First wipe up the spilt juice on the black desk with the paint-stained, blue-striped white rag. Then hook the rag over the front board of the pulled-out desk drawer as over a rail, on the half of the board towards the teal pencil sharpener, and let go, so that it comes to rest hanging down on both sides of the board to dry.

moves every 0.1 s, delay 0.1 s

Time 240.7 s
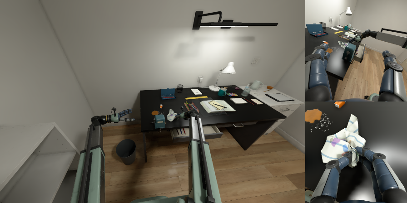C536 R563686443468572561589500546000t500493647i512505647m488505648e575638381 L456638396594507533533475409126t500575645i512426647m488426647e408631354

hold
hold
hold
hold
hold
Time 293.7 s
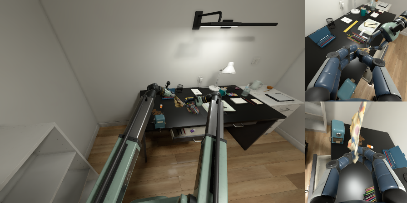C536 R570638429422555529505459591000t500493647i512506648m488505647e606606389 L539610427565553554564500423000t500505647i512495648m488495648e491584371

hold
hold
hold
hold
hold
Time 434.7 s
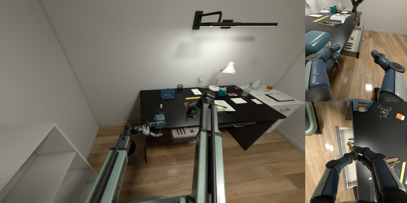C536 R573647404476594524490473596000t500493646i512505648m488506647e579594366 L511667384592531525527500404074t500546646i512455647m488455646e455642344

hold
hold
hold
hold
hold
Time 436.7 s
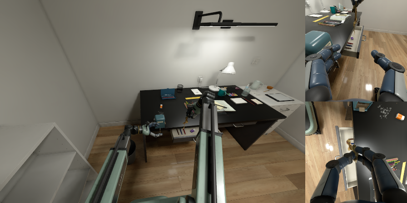C536 R573647404476594524490473596000t500493646i512505648m488506647e579594366 L511667384592531525527500404074t500546646i512455647m488455646e455642344

hold
hold
hold
R500511499501500500500
R500523499502500499500
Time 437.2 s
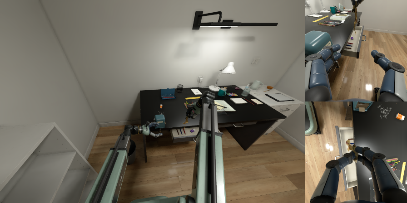C536 R573647404476594524490473596000t500493646i512505648m488506647e579594366 L511667384592531525527500404074t500546646i512455647m488455646e455642344

R501536498503501499500
R501541498504501499500
R501544497504501499500
R501545498504500499500
R501545498504500499500
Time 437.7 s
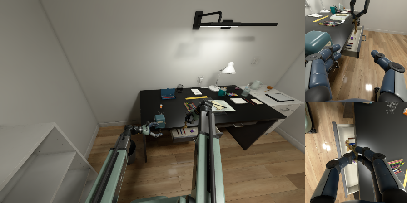C536 R573663403477593529491468594000t500493646i512505648m488506647e578606363 L511667384592531525527500404074t500546646i512455647m488455646e455642344

R501545497504501499500
R501542494505501499500
R501537491505501499500
R502530487506501499500
R502524483507501499500
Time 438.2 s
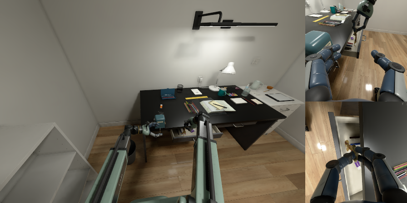C536 R574681401478591535491462592000t500493646i512505648m488506647e578623357 L511667384592531525527500404074t500546646i512455647m488455646e455642344

R502520480508501499500
R502517478509501500500
R502516478509501499500
R502515478508501499500
R501514480507501499500
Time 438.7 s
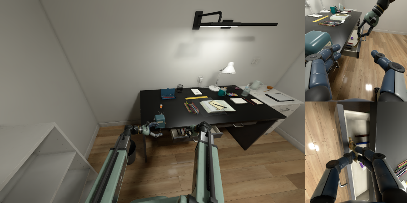C536 R575690393480586547492451587000t500493646i512505648m488506647e577632344 L511667384592531525527500404074t500546646i512455647m488455646e455642344

R502513483507501499500
R502512484507501499500
R502512485507501499500
R501511485506501499500
R501510486506501499500
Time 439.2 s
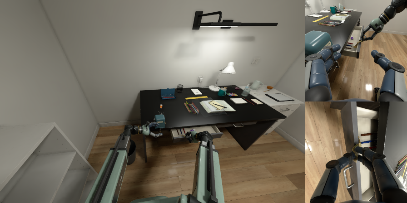C536 R576696386482581556493442581000t500493646i512505648m488506647e576639331 L511667384592531525527500404074t500546646i512455647m488455646e455642344

R500506490
hold
hold
R500500500
hold
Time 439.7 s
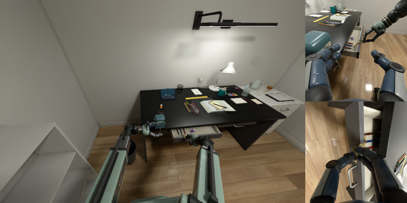C536 R576698383483578560493439579000t500493646i512505648m488506647e575642326 L511667384592531525527500404074t500546646i512455647m488455646e455642344

hold
hold
R499490507497500501500 L502490502t500489500i500512500m500512500
R498481514495499501500 L504480504500499501500t500488500
R497470523492499501500 L507471506t500488500i500512500m500512500
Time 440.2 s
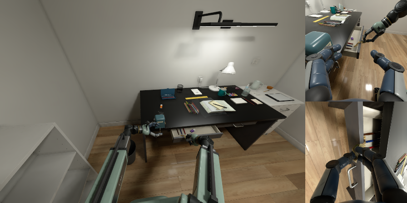C536 R576697384482579558493440580000t500493646i512505648m488506647e576642326 L511666384592531525527500404065t500542646i512459647m488459646e455641344

R497465527490498501500 L507469506500499501500t500497500i500502500m500502500
R496461529488498501500 L508468507500499501500t500496499i500504500m500503500
R496458527488498501500 L508468507500499501500t500495500i500505500m500505500
R495454524490498501500 L510469508500499501500m500505500
R495449520492497501500 L511470510499499501500i500504500m500505500
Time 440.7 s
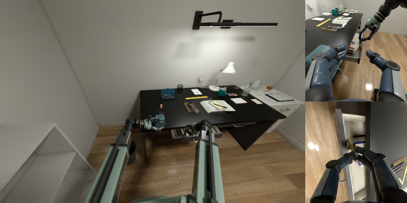C536 R575682395480587545492453588000t500493646i512505648m488506647e577628343 L514653387591533527528500404046t500531646i512469647m488468647e458630346

R494445517493496501500 L513473513499498501500t500496499i500503499
R494443514494495501500 L515476516t500499500i500501500
R493442512494495501500 L518482519
R494442512494495501500 L520487522t500501500
R493444514494495501500 L521492523
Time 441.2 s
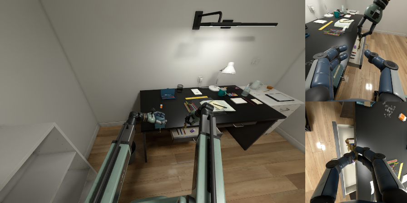C536 R572658401476591534487462592000t500493646i512505648m488506647e577607356 L521643394590534528530500405040t500529646i512472647m488472647e463621351

R492448517495495501500 L522496524
R491454520496496501500 L521499524
R490460522497496501500 L522500524
R490464524497496501500 L522501524
R489467526497495501500 L522501524
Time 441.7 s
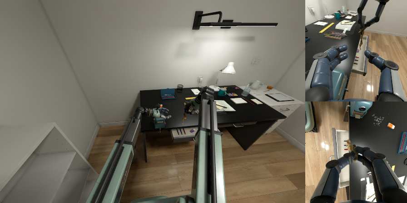C536 R569638409473593526481469593000t500493646i512505648m488506647e577588369 L530642404590534528530500405040t500529645i512472647m488472647e471620361

R488469528498495501500 L521501524
R488470528498495501500 L521500524
R490474524499496501500 L519500522
R492479519499497501500 L517500519
R495486512 L511500512
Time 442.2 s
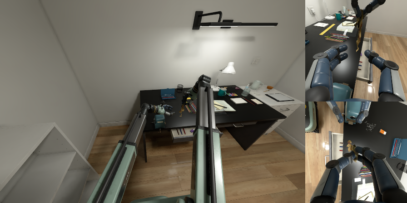C536 R564625420471593521475471593000t500493646i512505648m488506647e575576383 L540642415590534528530500405040t500529645i512472647m488472647e479620372

hold
hold
hold
hold
hold
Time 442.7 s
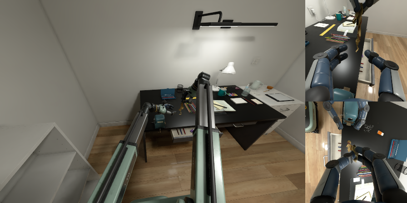C536 R563623422470593520475471592000t500493646i512505648m488506647e575573387 L542642417590534528530500405040t500529645i512472647m488472647e482621375

hold
hold
hold
hold
hold
